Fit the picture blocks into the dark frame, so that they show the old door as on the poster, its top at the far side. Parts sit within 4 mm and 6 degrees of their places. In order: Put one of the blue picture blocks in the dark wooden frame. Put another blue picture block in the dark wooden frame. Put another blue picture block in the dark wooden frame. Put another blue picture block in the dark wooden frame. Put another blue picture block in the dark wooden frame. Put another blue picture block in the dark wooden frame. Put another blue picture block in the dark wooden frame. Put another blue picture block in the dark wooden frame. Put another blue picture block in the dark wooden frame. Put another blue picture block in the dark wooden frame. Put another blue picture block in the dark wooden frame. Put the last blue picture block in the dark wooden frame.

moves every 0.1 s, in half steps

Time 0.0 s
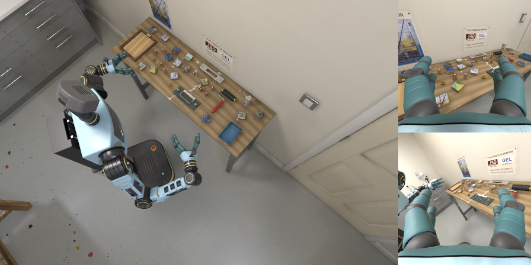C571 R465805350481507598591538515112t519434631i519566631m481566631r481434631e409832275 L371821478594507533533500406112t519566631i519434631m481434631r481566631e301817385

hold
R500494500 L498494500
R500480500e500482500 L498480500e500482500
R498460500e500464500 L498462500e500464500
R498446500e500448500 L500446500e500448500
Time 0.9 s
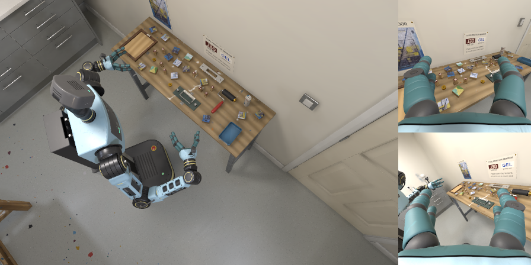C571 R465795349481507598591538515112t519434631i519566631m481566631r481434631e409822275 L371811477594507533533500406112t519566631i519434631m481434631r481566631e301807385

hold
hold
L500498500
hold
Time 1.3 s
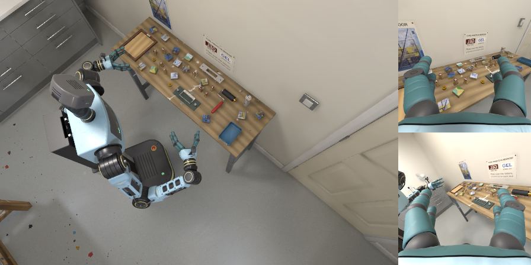C571 R465794349481507598591538515112t519434631i519566631m481566631r481434631e409821275 L371810478594507533533500406112t519566631i519434631m481434631r481566631e301807385

hold
B503503499
B511512497
R499500504 B522523494
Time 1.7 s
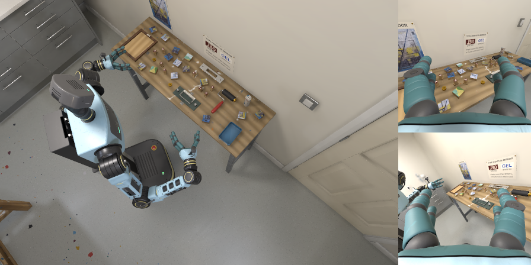C571 R466794350481506598591538515112t519434631i519566631m481566631r481434631e410821277 L372810478594507533533501406112t519566631i519434631m481434631r481566631e302807387

B532534491
B539541489
B542544488
B542543488
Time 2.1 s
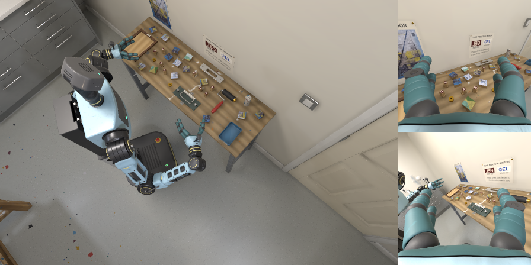C571 R474794369484507598592538512112t519434631i519566631m481566631r481434631e415821295 L384811500595507530530500405112t519566631i519434631m481434631r481566631e311807409

B537538489
B528529492
B517518495
hold
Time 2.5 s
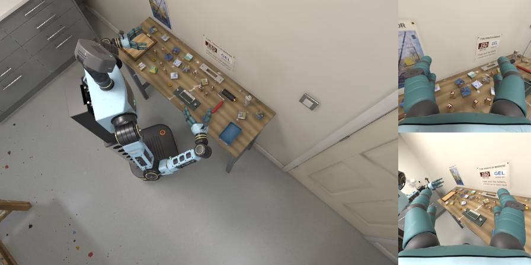C571 R481794383487507599592538510112t519434631i519566631m481566631r481434631e420821310 L394811516596507528528500404112t519566631i519434631m481434631r481566631e319807426

hold
hold
hold
hold
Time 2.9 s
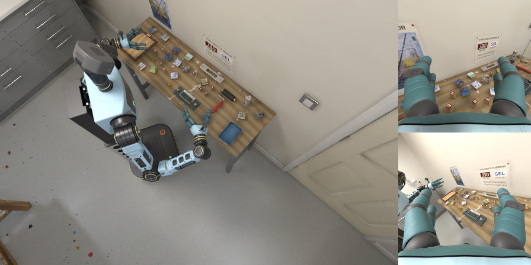C571 R480794380487507599592538510112t519434631i519566631m481566631r481434631e420821310 L393810514596507528528501404112t519566631i519434631m481434631r481566631e319807426

hold
hold
hold
hold
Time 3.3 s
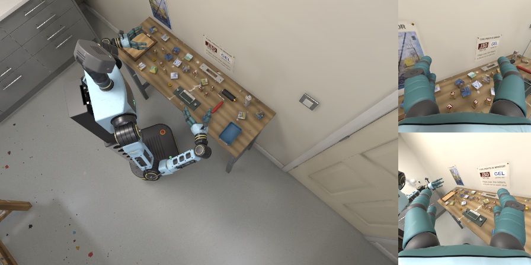C571 R481794382487507599592538510112t519434631i519566631m481566631r481434631e420821310 L394810515596507528528500404112t519566631i519434631m481434631r481566631e319807426

hold
hold
hold
L499504504
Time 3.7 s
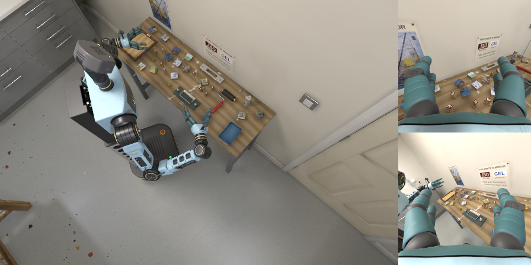C571 R481794381487507599592538510112t519434631i519566631m481566631r481434631e420821310 L394810515596507528528500404112t519566631i519434631m481434631r481566631e319807426

L501516515497502504500
L504536533492504509500e491514545
L507558558486506518500e489522577
L509580589481506525500e489526610
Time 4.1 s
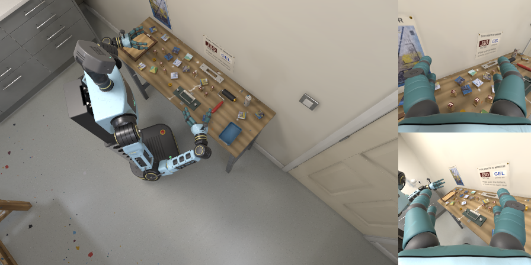C571 R480794381487507599592538510112t519434631i519566631m481566631r481434631e420821310 L394815518596511526526498403112t519566631i519434631m481434631r481566631e318809432

L512592618477502534500e493524641
L514592647478498541500e501518667
L514582672479492547500e512504683
L510560691482486550500e525488690
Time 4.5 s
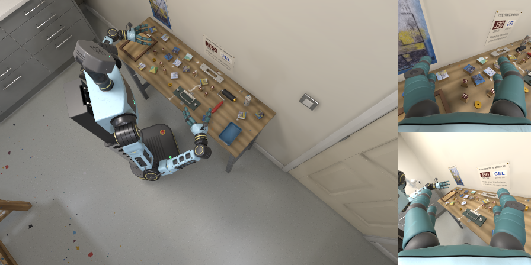C571 R480794381487507599592538510112t519434631i519566631m481566631r481434631e420821310 L397829539592532522526491404112t519566631i519434631m481434631r481566631e318812456

L506534701488478551500e534470686
L499504697493474548500e541456669
L494480682498470542500e541446646
L489464655501470535500e539446617
